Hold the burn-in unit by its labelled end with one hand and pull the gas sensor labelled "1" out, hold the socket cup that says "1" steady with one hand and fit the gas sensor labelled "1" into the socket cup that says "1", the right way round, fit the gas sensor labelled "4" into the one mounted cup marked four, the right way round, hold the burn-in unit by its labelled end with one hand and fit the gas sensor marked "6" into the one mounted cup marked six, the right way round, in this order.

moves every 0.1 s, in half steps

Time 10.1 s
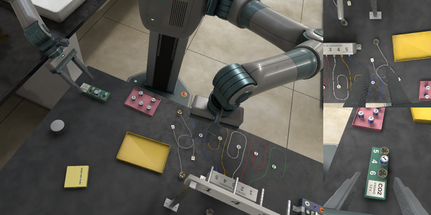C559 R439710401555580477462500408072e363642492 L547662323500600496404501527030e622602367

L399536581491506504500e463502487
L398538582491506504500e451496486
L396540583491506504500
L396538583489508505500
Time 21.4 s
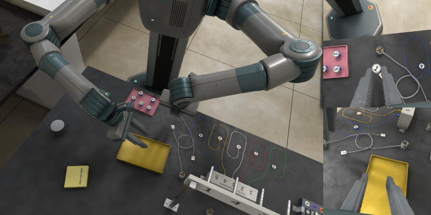C559 R510703333562578490483501402040e412650404 L537697362509595529596500472019e611608362

R586496422497494499500 L535498409502400499500
R586496422497492499500 L531498404503400501500
R586496422497492499500 L527498400503400501500
R583500424497494499500 L522498395501400502500
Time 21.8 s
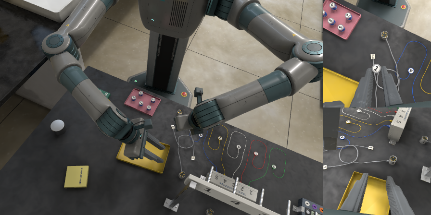C559 R524703319563577492487500401040e432650394 L543697346490595531596500530019e621610365

R579506430499496498500 L518496393501398502500e526508507
R566518443497496499500 L513496386502398504500e515506504
R553528458 L506496381502400504500
R534538474498498501500 L503498380502402504500
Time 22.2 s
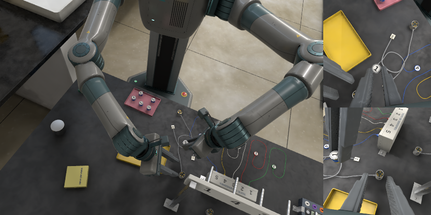C559 R536705308564576494491500400040e453651388 L546697327473594522563500578019e626611366

R519538488 L499500385500408504500
R508530498 L499506402500420504500
R503518501 L499510425498438505500
L499514453499460503500
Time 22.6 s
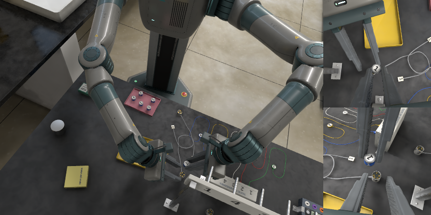C559 R539710306564577495491500400040e460653387 L546698310464593509523499597019e625612366

L499514476498478501500
hold
hold
hold
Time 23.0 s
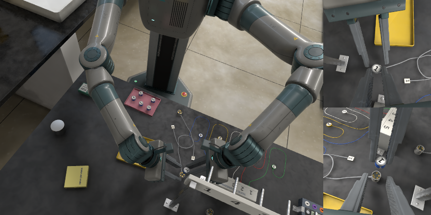C559 R539711306564577494491500400040e460654387 L546700305463593503509500600018e625612365

L499498503500500500500
hold
hold
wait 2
R496496506 L496496504
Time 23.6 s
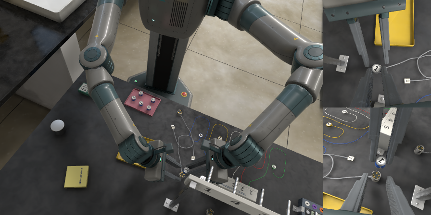C559 R539711306564577494491500400040e460654387 L546700305463593503509500600018e625613365

hold
L496496504
hold
R498498505
hold
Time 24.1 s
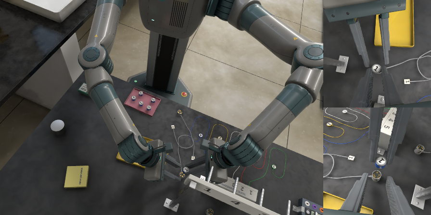C559 R539711306564577494491500400040e459654387 L546700306463593503510500600018e625612365

hold
R500502504
R503506505 L500498504
R507516505 L500500504500498500500
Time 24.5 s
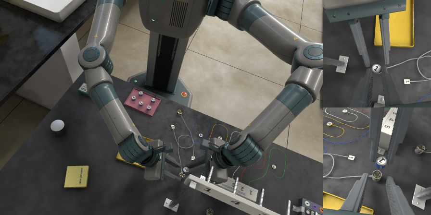C559 R539712306564577494491500400040e459654388 L546700306463593503510500600018e625612365

R511522504 L500502504
R511526504 L498504505
R511524504500498500500 L498504505
R506520504
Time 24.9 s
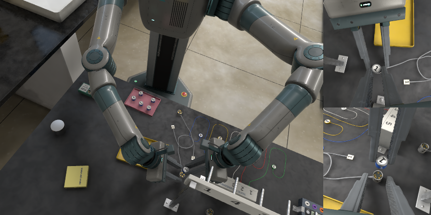C559 R541716306564577495491500400040e462656388 L546701306463593503509500600018e625613365

R504514504 L499500503
L499500503
hold
hold
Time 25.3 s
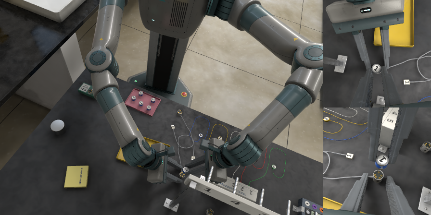C559 R542718307564577495492501400040e464657388 L546702306463593503509500600018e625613365

R497496504499500498460
hold
hold
R500498504
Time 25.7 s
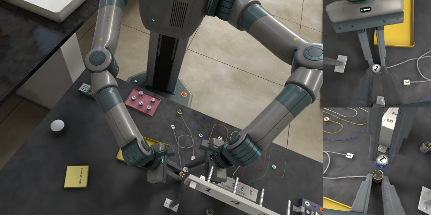C559 R542718306564576495492500400021e464657388 L546702306463593503509500600018e625613365

hold
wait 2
L499502503
L499510503
L499524503500502500500
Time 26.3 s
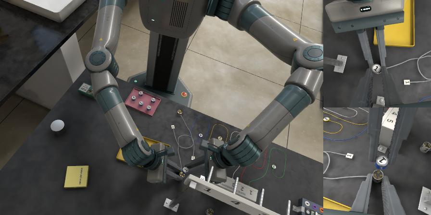C559 R542718306564576495492500400021e464658388 L546703306463593503509500600018e625613365

L499534503
L499538503
L499538503
L499528503
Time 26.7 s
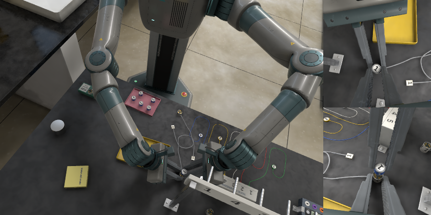C559 R542718306564576495492500400021e464658388 L546709306462593504510500600018e624617364

L499520503
L499510503
hold
hold
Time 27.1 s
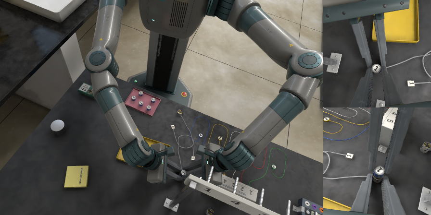C559 R542718306564576495492500400021e464658388 L546712306462593504510500600018e624618364

hold
L499498503
L499502503
L499506503
L497510504
L497512504
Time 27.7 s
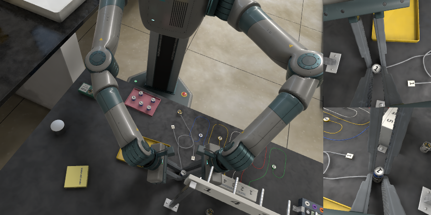C559 R542718306564576495492500400021e464658388 L546713306462593504510500600018e624619364

L497516504
L497520504
L499524503
L499524503
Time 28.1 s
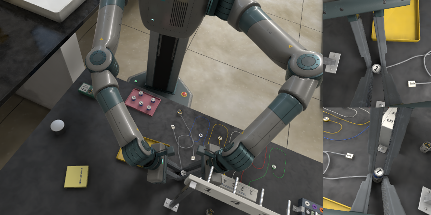C559 R542718306564576495492500400021e464658388 L546714306462592504510500600018e624620363

R500496504500500500500 L499524503
hold
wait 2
L499508503
R498498505500500500517 L499500503500500496510
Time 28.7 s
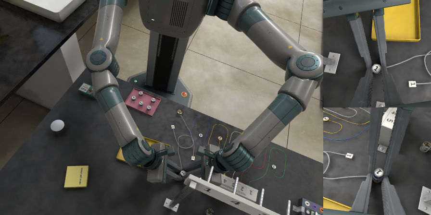C559 R542718306564577495491500400021e464658388 L546714306461592504510500600019e624621363

L499498503500500496509
hold
hold
L500494504
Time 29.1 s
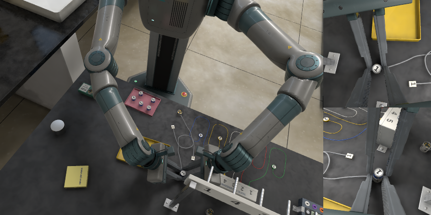C559 R542718307564576495491500400023e463658388 L546714306463593504510500599028e624620363

hold
R497496504 L499496503
R496490504 L499490503
R493480504 L499480503
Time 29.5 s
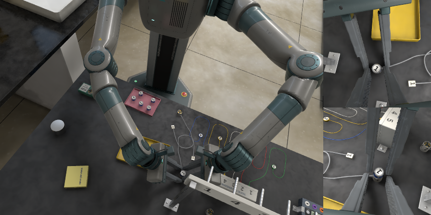C559 R541718307564577495491500400038e463658388 L546714306463593504510500600028e624620363

R487464504 L497464504
R479450508 L496450506500502500500
R467440514 L492440515499508498500
R455436522 L484440526499516498500
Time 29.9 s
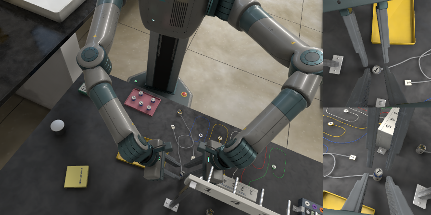C559 R538710308564577494491500400038e458654388 L545706307463593505512500599028e624616364

R439444539500502500500 L472452543497528495500e479470499
R426458559500504500534 L462468559498538492500
R413474576500508500500 L454484574497546490500
R403486592500508500500 L449490581497552490500
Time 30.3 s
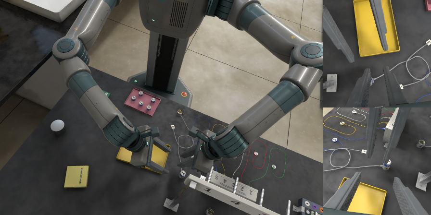C559 R526704317563577492488499401072e438651392 L539701317469594510533500594028e621611364

R397494600501508502500 L447496586496556491500
R397498602503508501500 L447496586496558491500
R397498602503508501500 L447498586495558489500
R397498602503508501500 L447496586493556490500
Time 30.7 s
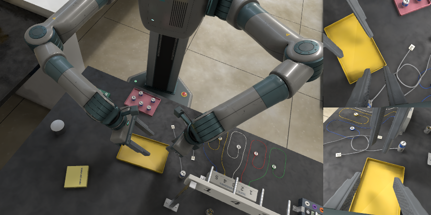C559 R509703333562578488482499402072e413650403 L530701331479596516562500578028e614608363

R395498603503508501500 L447496586494556492500
R394498601503508501500 L447496586492556493500
R394498601503508501500 L447498586492556493500
R396500600501508502500 L447498586490556494500
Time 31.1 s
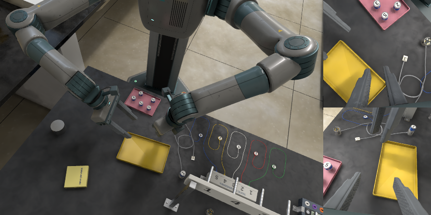C559 R491703349561578485477500403072e394649419 L521700345489598517584500554028e605605362

R397498602501506502500 L449498586491558495500e431482496
R398498601501508502500 L449498586491558495500
R397498600503508501500 L449498586492558497500
R397498600503508501500e430486624 L447498586490556498500
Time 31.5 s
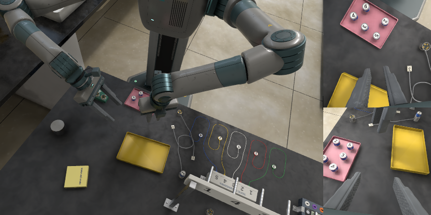C559 R476703364559578482473499404072e379648439 L513700357496599514596500527028e594601361

R397498600503508501500 L449498586490556498500
R397498600501508502500 L449498586488556499500
R397498600501508502500 L449498586489556501500
R397498600501508502500 L449496586490556503500
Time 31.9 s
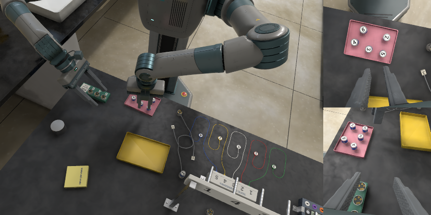C559 R456703382558579479467499406072e368645462 L503700373501600508600500490028e581598362

R401498598504508503500 L450498585490556503500
R405500596504508503500 L451500582490554503500
R417508585503506501500 L458508574491548504500
R432518569501506502500 L464518562493542504500
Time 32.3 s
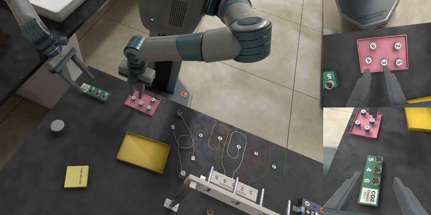C559 R440703398556579477463500407072e364642486 L495701386501600501592500461028e569596364

R454528547 L475526544496530502500
R472534529 L485534528498518501500
R487532513 L493530512499508503500
R496526506 L499524507
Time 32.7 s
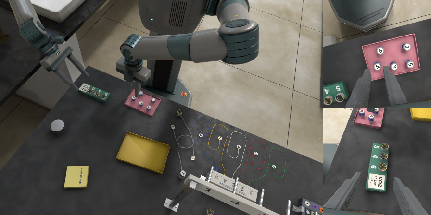C559 R435708403556580477462500408072e363642495 L492706391501600500587499451028e562599365

R501514502 L502512504
L504506503500500500500
Le495496503
hold
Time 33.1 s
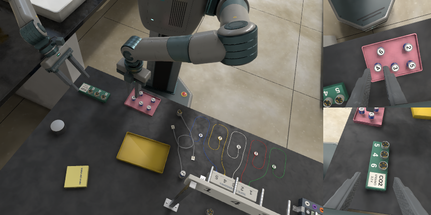C559 R435710403556580477462500408072e363642495 L492708391500600500587500450028e562600365

hold
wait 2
L503498501
R506498499 L504498500
L506498499
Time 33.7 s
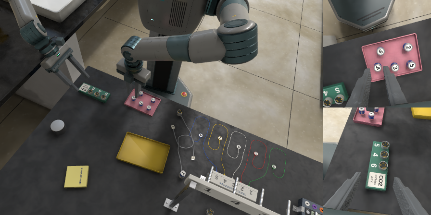C559 R435710403555580477462500408072e363642495 L492708391500600500587500450028e562599365

R506498499
hold
hold
hold
R504502500 L502504504
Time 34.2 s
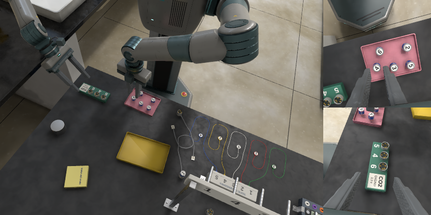C559 R435710402555580477462500408072e363642494 L492708391500600500587500450028e562599365

R508508498 L502512504
R512520496 L502524504
R513528496500502500500 L501534502
R513532496 L501538502
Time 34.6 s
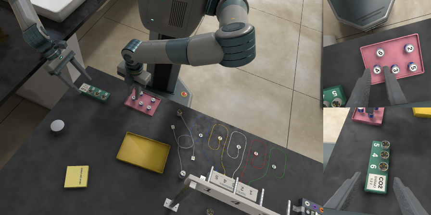C559 R437714402555580477461500408072e364643493 L492712391500600500587500451028e561601364

R512530496 L502538504
R510522497 L504528503
R507514501500500500460 L503518501500500500473
R504506503500500500460
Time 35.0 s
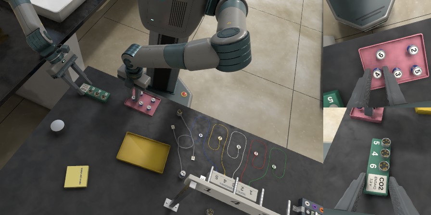C559 R438718401556580476461500408049e364645491 L492717391500600500587500450019e559605364

R501502502500500500460
R501504502500500500490
R501504502500500500490
R501504502500500500490
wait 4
L503494501
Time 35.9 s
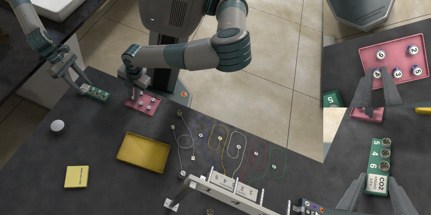C559 R438718401556580476461500408049e364645491 L492717391500600500587500450019e559605364

L503484501
L501464502
L499446503500502500500
L495436503500512500500
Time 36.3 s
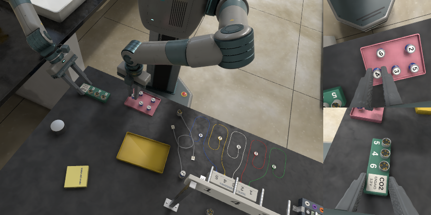C559 R438718401556580476461500408049e364645491 L492711391500600500587500450019e561603364

L489436501500524500500
L479448502500544500500
L470462502500560500500
L460478504500576500500
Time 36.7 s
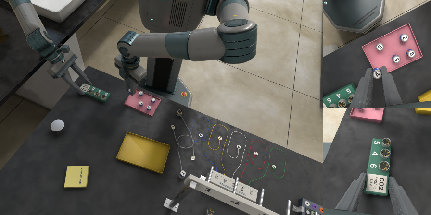C559 R438718401556580476461500408049e364645491 L488703391500600500571500429019e561599365

L453486503500586500500e466518503
Re501498493 L453490503500592500500
L450490502499594503500
L453492503499594503500
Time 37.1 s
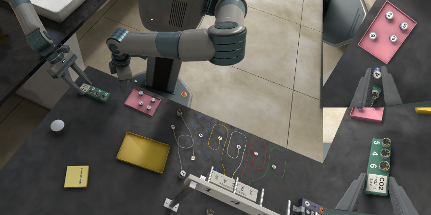C559 R438718401556580476461500408049e364645491 L480701392500600500525500403019e555602366

L450492502501594502500
L450492502500594500500
L450490502500592500500
L453490503498592501500
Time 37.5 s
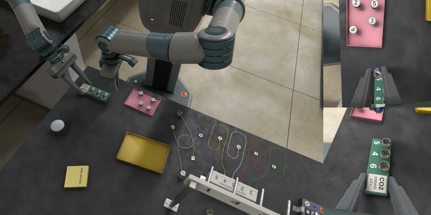C559 R438718401556580476461500408049e364644491 L471700392500600500472500404019e549607366

L451490504498594501500
L451492504498594501500
L451492504500594500500
L452492502500594500500e456522515
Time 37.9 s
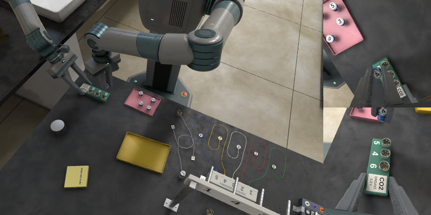C559 R438718401556580476461500408049e364644491 L463699392500600500426500433019e543612368

L452490502500594500500e459518516
L453494503500590500500
L455498504498586501500
L462504503499572503500
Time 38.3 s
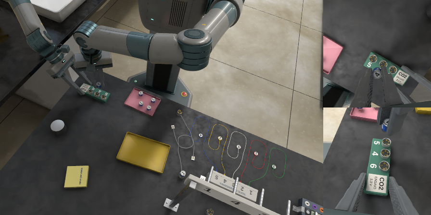C559 R438718401556580476461500408049e364644491 L455698393501600500404501473019e536615371

L470508502499558503500
L483512502500536500500
L491512500500520500500
L498508501
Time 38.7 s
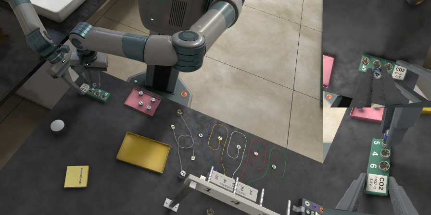C559 R438718401556580476461500408049e364644491 L451700393500600500400500500019e532618372

hold
hold
hold
L502504499
L502512499
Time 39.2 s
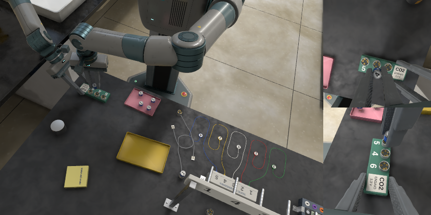C559 R438718401556580476461500408049e364644491 L451700393500600500400500500019e532618372

L504524498500502500500
L504532498
L502536499
L502536499
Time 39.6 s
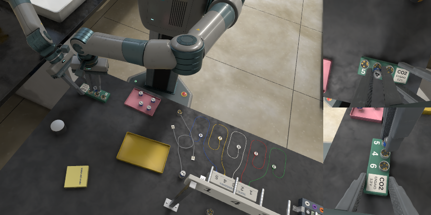C559 R438718401556580476461500408049e364644491 L451705392500600500400500501019e532622371

L501530502
L503522501
hold
hold
